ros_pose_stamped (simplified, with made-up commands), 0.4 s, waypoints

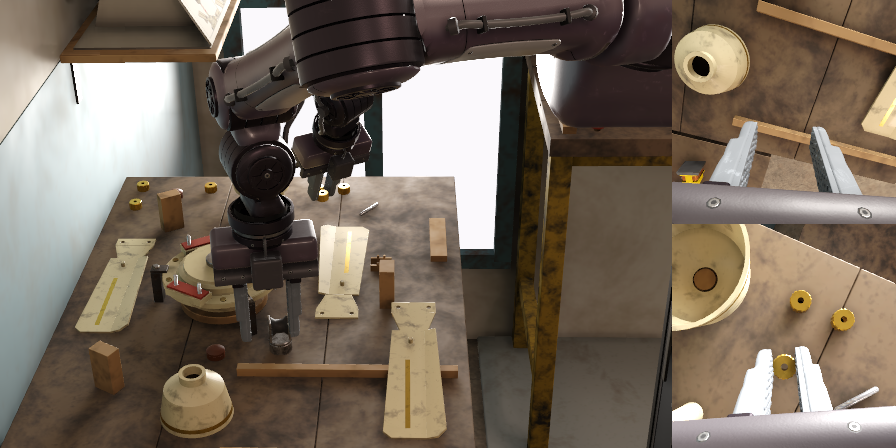R 422 -344 37, 21 -37 -91, -87 -50 0, 18. L 441 166 142, 0 0 -100, -98 -19 0, 42. Base. Camera 286 1169 861, 7 -86 -50, -100 -6 -3
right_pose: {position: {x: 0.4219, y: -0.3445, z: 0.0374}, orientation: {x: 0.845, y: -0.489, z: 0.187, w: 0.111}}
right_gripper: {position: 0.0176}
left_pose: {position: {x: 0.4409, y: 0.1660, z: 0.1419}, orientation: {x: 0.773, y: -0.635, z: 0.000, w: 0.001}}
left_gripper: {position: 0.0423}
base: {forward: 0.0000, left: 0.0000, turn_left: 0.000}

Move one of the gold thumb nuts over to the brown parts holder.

right_pose: {position: {x: 0.4215, y: -0.3435, z: 0.0348}, orientation: {x: 0.845, y: -0.489, z: 0.187, w: 0.110}}
right_gripper: {position: 0.0102}
left_pose: {position: {x: 0.4409, y: 0.1659, z: 0.1420}, orientation: {x: 0.773, y: -0.635, z: 0.001, w: 0.002}}
base: {forward: 0.0001, left: 0.0001, turn_left: 0.000}
